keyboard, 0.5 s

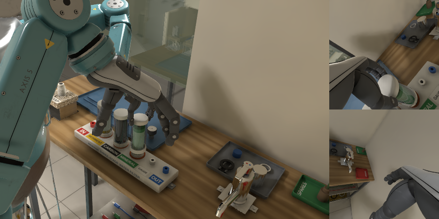R -20 305 404, 0 100 0, 100 0 2, 96, tips 15 -12 123, 21 106 124, 4 106 125. L -23 586 851, -2 100 -2, -74 -3 -67, 49, tips 15 -13 124, 24 -77 125, 6 -77 125. Base. Camera 771, 5 53 84, 99 -10 0

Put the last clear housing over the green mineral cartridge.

L> f8 x15 thumb -2 0 0
